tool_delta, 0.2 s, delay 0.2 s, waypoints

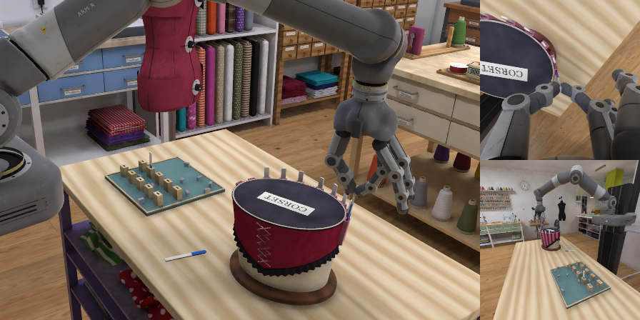R 241 475 922, 1 100 0, 89 -1 -45, 0, tips 0 -11 175, 30 95 176, 0 8 178, -30 95 176. Base. Camera 1520, 2 42 91, 100 -4 0

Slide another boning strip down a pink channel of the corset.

R501499509501500499500t500522489i500500500m500466480r500500500 B500500500
